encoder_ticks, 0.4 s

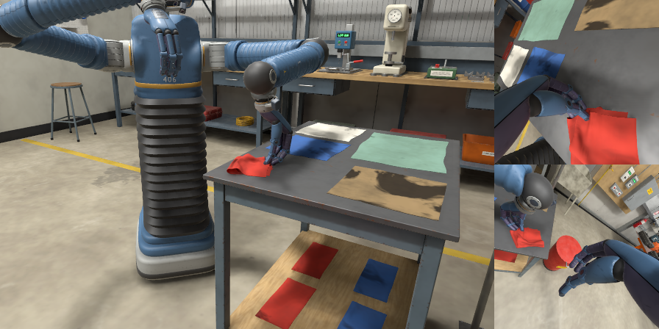R joints 111 32 -82 100 -104 82 -126, 769 -33 1063, -5 -1 -100, 96 26 -5, 42, tips 15 13 144, 23 70 142, 6 70 142, -11 70 137. L joints 104 35 -100 81 86 -101 152, 857 233 816, 8 -28 -96, 27 -92 30, 3, tips 15 -35 144, 22 -51 140, 6 -55 141, -11 -54 137. Torso joints 234. Camera 1753 -79 1141, -91 25 -34, 26 97 2
3311,2416,1120,3186,860,2986,609,42,15,13,144,23,70,142,6,70,142,-11,70,137,3232,2445,909,2975,3027,898,3777,3,15,-35,144,22,-51,140,6,-55,141,-11,-54,137,234

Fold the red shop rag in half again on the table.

3311,2416,1120,3185,860,2986,609,42,15,13,144,23,69,142,6,69,142,-11,70,137,3221,2465,930,2988,3036,933,3771,0,16,-48,143,21,-43,139,6,-48,140,-11,-47,137,234
